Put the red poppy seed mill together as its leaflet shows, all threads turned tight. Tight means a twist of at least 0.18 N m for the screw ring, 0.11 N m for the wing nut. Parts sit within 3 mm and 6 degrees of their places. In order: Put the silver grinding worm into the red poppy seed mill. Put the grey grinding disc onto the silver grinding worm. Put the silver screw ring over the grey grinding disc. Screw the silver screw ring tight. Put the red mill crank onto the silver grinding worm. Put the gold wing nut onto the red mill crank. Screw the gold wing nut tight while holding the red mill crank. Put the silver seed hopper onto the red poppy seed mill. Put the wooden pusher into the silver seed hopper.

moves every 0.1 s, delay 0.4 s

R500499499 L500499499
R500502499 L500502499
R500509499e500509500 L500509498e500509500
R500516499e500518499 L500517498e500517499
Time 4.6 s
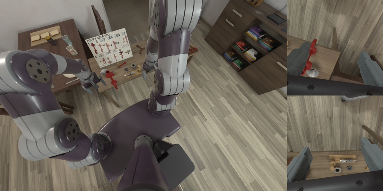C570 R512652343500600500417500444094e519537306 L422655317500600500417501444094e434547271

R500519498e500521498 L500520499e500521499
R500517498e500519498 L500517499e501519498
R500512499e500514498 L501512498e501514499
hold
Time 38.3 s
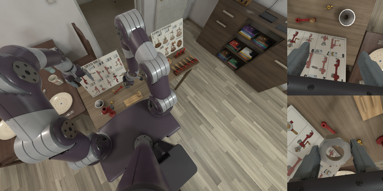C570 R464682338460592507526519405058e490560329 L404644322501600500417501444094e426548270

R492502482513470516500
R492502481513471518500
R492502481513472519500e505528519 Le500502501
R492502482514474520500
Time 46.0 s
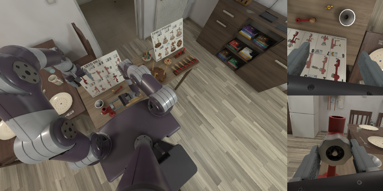C570 R436694292418501443444481581058e474627338 L404644322501600500417501444094e426548270

R500499499500500500500
hold
hold
hold
R500499499500500500510
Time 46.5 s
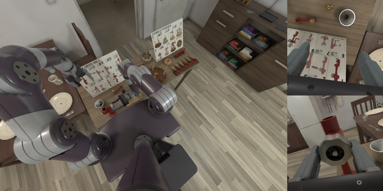C570 R436694292418501443444513582058e474627338 L404644322501600500417501444094e426548270

hold
hold
hold
R501500499501500501500
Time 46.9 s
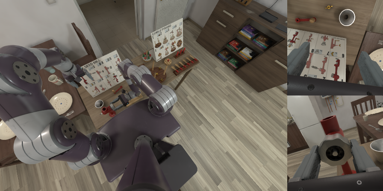C570 R437694292418501443444514582058e475627338 L404644322501600500417501444094e427548270

R501500499512500508500
R500500499529500520500
R499499499540500527500
R500499499543500530500
R501499499543499530500
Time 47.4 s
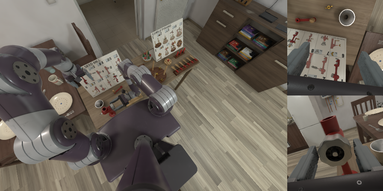C570 R437694292418501443444513582068e475627338 L404644322501600500417501444094e427548270

R501499499542499529500
R500499499543500529500
R500500499543500530500
R501499499543499530500
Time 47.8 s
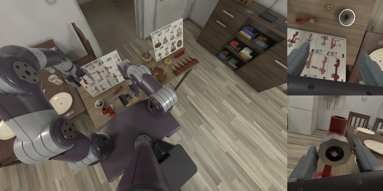C570 R436694292417501444451451572068e475627337 L404644322501600500417501444094e427548270

R501499500543499529500
R501499499543499529500
R501500499543499529500
R500499499543500530500
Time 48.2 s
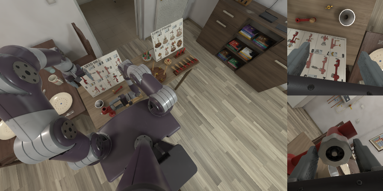C570 R436694292417501444479407530068e475627336 L404644322501600500417501444094e427548270

R500499499543500530500
R501499499543499529500
R501500499543499529500
R501500500542500529500e501500500
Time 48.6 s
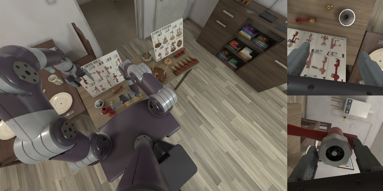C570 R436694292418501443527412460068e476627336 L404644322501600500417501444094e427548270

R500499500542500529500
R500499499543499530500
R501499499543499530500
R501499499542500529500
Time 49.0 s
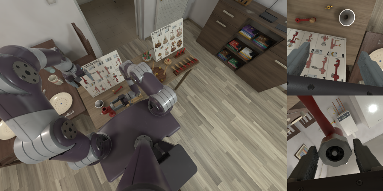C570 R436694292418501443555473421068e477626335 L404644322501600500417501444094e427548270

R501499499543500529500
R500499499543499530500
R500500499543499530500
R500500499543500530500e502500498
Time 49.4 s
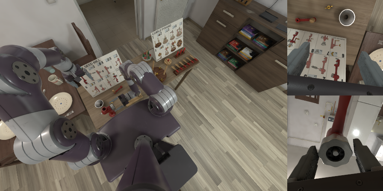C570 R436693292418501443553540425068e478626334 L404643322501600500417501444094e427548269

R501499499542500529500
R501499499542499529500
R500499500543499530500
R501500499532500522500
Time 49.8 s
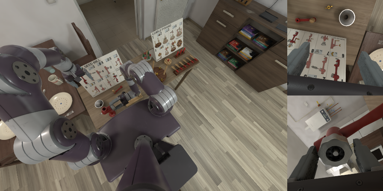C570 R436693292418501443517596478068e479625332 L404643322501600500417501444094e427548270

R501499499514500510500
hold
R500499500500500500460
R500500499500500500460
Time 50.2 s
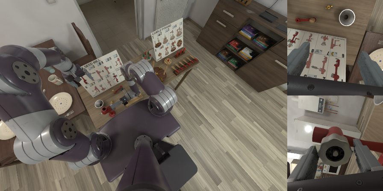C570 R436693292418501443474587541068e480625331 L404643322501600500417501445094e427548269

R501500499500500500460
R501500499499500500490
R501500499499500499490
R500500499489500492490
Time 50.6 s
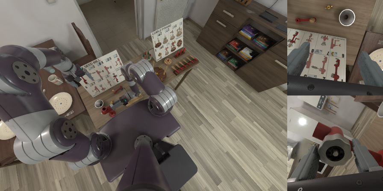C570 R436693292418501443466579551058e481625331 L404643322501600500417501444094e427548270

R500500499472500480500
R500500499461500472500
R500500499457501470500
R500500499457501470500
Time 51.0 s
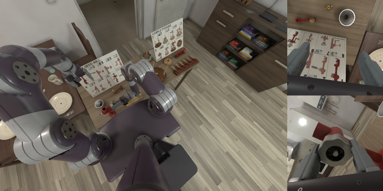C570 R436693292417501444466579551058e481625331 L404643322501600500417501444094e427548270

R500500499458500470500
R500500499458500470500
R500500499458500470500
R500500499458500470500
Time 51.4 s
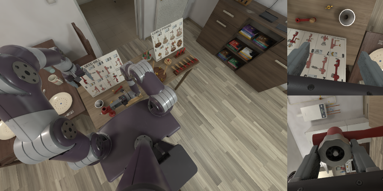C570 R436693292418501443505600494058e479625332 L404643322501600500417501444094e427548270

R500500499458500470500
R500500499458500470500
R500500499458500470500
R500500499458500470500
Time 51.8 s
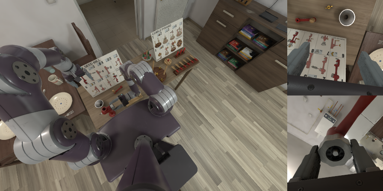C570 R436693292418500443539572443058e478626333 L404643322501600500417501444094e427548270

R500500499458500470500
R500500499458500470500
R500500499458500470500
R500500500458500470500
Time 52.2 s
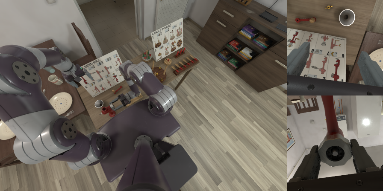C570 R436693292418500443557493418058e477626334 L404643322501600500417501445094e427548270

R500500500457501470500
R500500500457501470500
R500500500458501470500
R500500500458500470500
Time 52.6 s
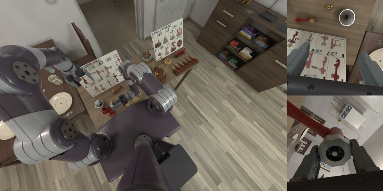C570 R436693292418500443537424446058e476626335 L404643322501600500417501444094e427548270

R500500500458500470500
R500500500458500469500
R500500500458501469500
R500500500458501470500
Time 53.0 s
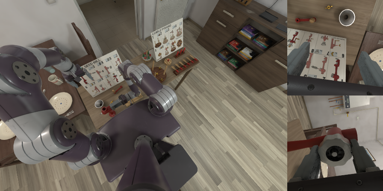C570 R436693292418500443502400498058e475627336 L404643322501600500417501444094e427548270

R500500499458500470500
R500500499458500470500
R500500500458500470500
R500500500469500478500
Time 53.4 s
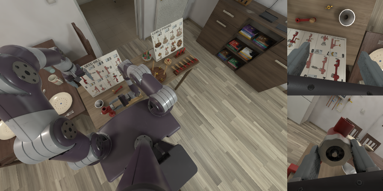C570 R436693292417500444457435563058e475627337 L404643323501600500417501444094e427548270

R500500500486500490500
hold
hold
R500499500500500500500
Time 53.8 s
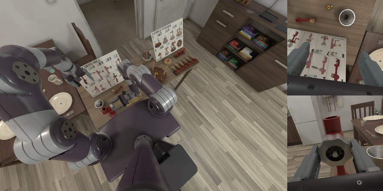C570 R436693292417501444444505582058e474627337 L404643323501600500417501444094e427548270

hold
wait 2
R501499499500500500500
hold
hold
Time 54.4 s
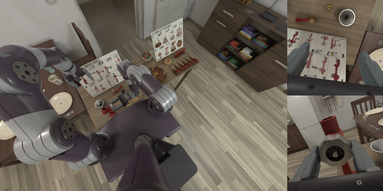C570 R436693292417501444444514582058e474627337 L404643322501600500417501444094e427548270

hold
R501499499500500500510
hold
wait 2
R500500500501500501500
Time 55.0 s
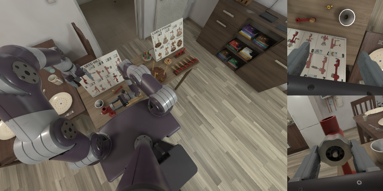C570 R436693291417501444444515582058e474627337 L404643322501600500417501444094e427548269

R500500500515500510500
R500500500532500521500
R500499499541500528500
R500499499543499530500
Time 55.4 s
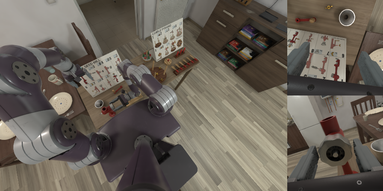C570 R436693292417501444444515582068e474627337 L404643322501600500417501444094e427548269

R500499499543499530500
R501500499542500529500
R501500499543500529500
R501499500543499529500
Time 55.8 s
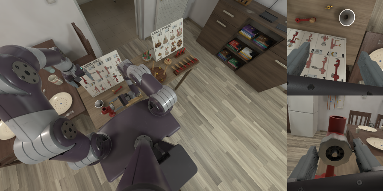C570 R436693292417501444449458575068e474627336 L404643322501600500417501445094e427548269

R500499500543499530500
R501499499543499530500
R501499499543499529500
R501499499543500529500
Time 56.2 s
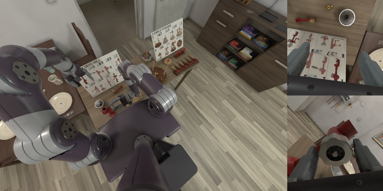C570 R436693292417501444475410536068e475627336 L404643322501600500417501444094e427548269

R500499499542500530500
R500499499542499530500
R501500499543499529500
R501500499543500529500
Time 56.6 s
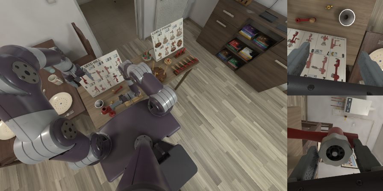C570 R436693292418501443518405473068e476626335 L404643322501600500417501444094e427548269

R501499499543500529500
R500499499543500529500
R500499500543499530500e501499499
R501499499542499529500
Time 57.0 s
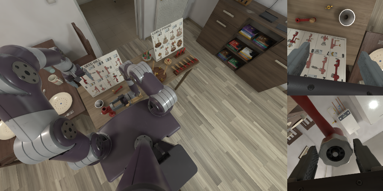C570 R436693292418501443553465423068e477626334 L404643322501600500417501444094e427548269

R501499499543500529500
R500500499543500530500
R500500499542499530500
R501499499542499529500
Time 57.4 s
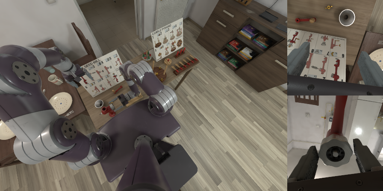C570 R436693292418501443552541426068e478625333 L404643322501600500417501444094e427547269

R501499499543500529500
R501499500543500530500
R501499499543499530500
R500500499542499529500e503500497
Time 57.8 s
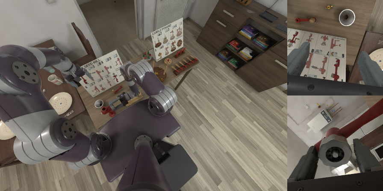C570 R436693292418501443521594472068e479625331 L404643322501600500417501445094e427547269

R500500499529500521500
R501499499512500509500
hold
R500499500500500500460
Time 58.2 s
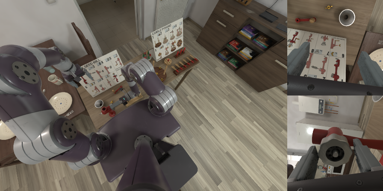C570 R436693292418502443478591535068e481624329 L404643322501600500417501445094e427547269

R500500500500500500460
R500500499500500499460
R500500500500500499490
R500500500500500499490
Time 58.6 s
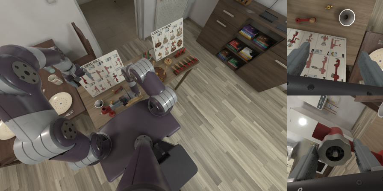C570 R436693292418501443466579551068e482624328 L404643322501600500417501445094e427547269

R500500500487501490490
R500500499469501478500
R500500499458501471500
R500500499456501468500
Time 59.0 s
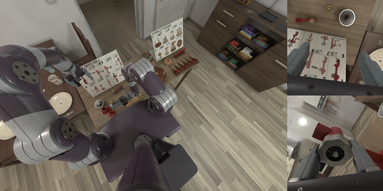C570 R436693292418501443466579551058e481624328 L404643322501600500417501445094e427548270

R500500499455501468500
R500500499456501468500
R500500499456500468500
R500500499456500468500
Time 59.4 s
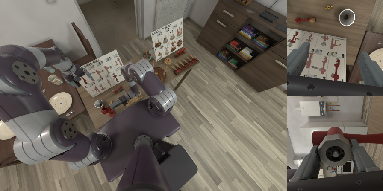C570 R436693292418501443496600507058e480625329 L404643322501600500417501445094e427548269

R500500499456500468500
R500500499456500468500
R500500499455500469500
R500500499455500469500
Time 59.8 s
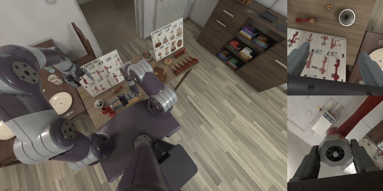C570 R435693292418500443539573444058e479625331 L404643322501600500417501445094e427547269

R500500500456500469500
R500500500456500469500
R500500500456500469500
R500500500455501469500
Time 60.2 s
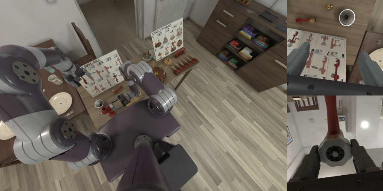C570 R435693292418500443557499418058e477625333 L404643322501600500417501445094e427547269

R500500500455501469500
R500500500456501468500
R500500500456501468500
R500500500456501468500
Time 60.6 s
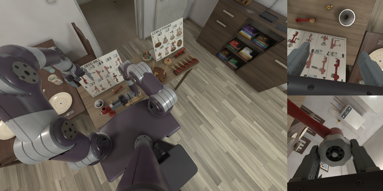C569 R435693292418500443538426445058e476626334 L404643323501600500417501445094e427548270

R500500500456501469500
R500500500456500469500
R500500500464500474500
R500500500475500482500
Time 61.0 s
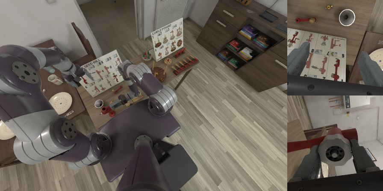C570 R435693291418500443495400507058e475626335 L404643323501600500417501445094e427548270

R500500500484500488500
R500500500488500491500
R501499499493500494500
hold
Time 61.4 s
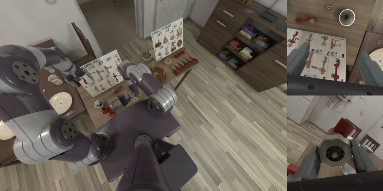C569 R435693292417500444460430559058e475626336 L404643323501600500417501445094e427548270

hold
hold
hold
hold
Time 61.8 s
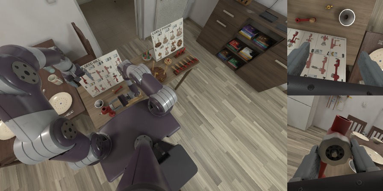C570 R435693291417501444453444568058e475626336 L404643322501600500417501445094e427547269

R501498499
hold
hold
R501498499495500497500
R501498499491500494500
R501499499493500496500
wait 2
R501500500499500499500
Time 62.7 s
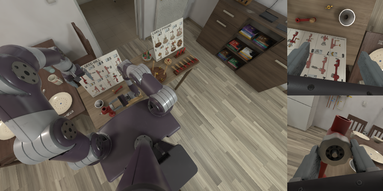C570 R435693291417501444452447570057e475626335 L404643322501600500417501445094e427547269

R501500500499500499513
hold
hold
R500499499
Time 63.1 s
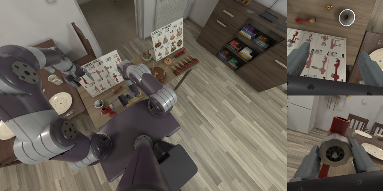C570 R435693291417500444450452573057e474626336 L404643322501600500417501445094e427548269

R501499499 L502500499
R508499504 L505508503500499500500
R516498510 L510518508500498500460
R524491515 L517530514500498500460
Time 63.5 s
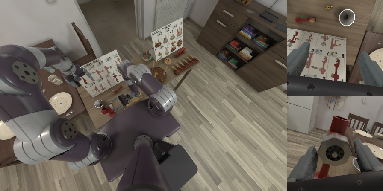C570 R435693291417501444450453573070e475626336 L404643322501600500417501445094e427547269

R529483518 L522540518500497500461
R528477517 L525545520501496500500
R523474514 L526546520501496501500
R516478510 L526546520501496500500
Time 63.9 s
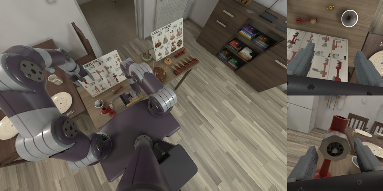C569 R439693294417501444450453573070e479626339 L406647324501600500418501443078e427550273

R511485506 L525547520501496500500
R505493502 L524547520502496500500
L524547521502496500500
R500499499 L525547521501496500500
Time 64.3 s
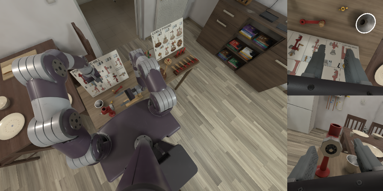C570 R451683301417501444450453573070e492617348 L417668334500600499421499438039e429561284

L525547520501496500500
L525547520502496500500
L524546520502496500500
L521541518501496500500
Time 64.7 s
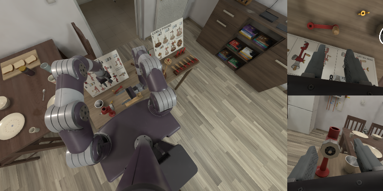C570 R453680303417501444450454573070e496614350 L428689343500600499425500433039e434578296

L518534515502497500500
L512524510502498500500
L507514506
L504506503
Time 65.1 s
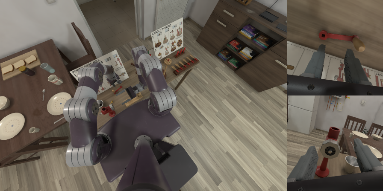C570 R453680303417501444450453573070e496614350 L438709352500600499430499429039e440600303

L501502501
hold
hold
hold
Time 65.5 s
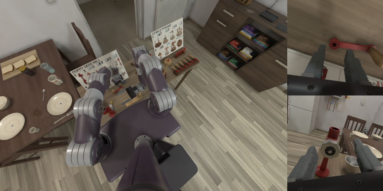C570 R453680303417501444450453573070e496614350 L443719356500600499431499427039e444614305

hold
hold
R499499498
L499499498
R499500498
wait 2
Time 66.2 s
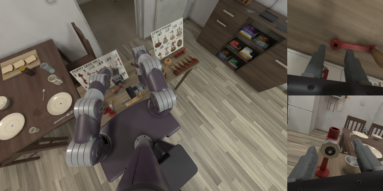C570 R453680303417501444450453573070e496614350 L443719357500600500431500427039e444615305

R500499499
L501504498
L501514497500499500500
L501520497
L500519498
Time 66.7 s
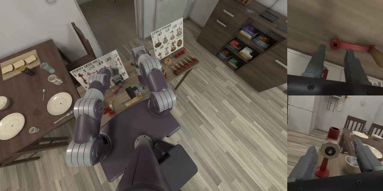C570 R452680303417501444450453573070e495614350 L443719356500600500431500427039e444615305

L500513499
hold
hold
L500500498500500500462
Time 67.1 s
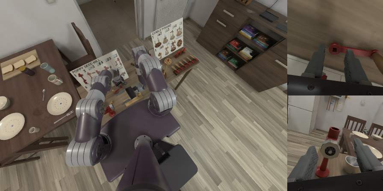C570 R452680303417501444450453573070e496614350 L443725356500600500432500427039e444621305

hold
hold
hold
hold
hold
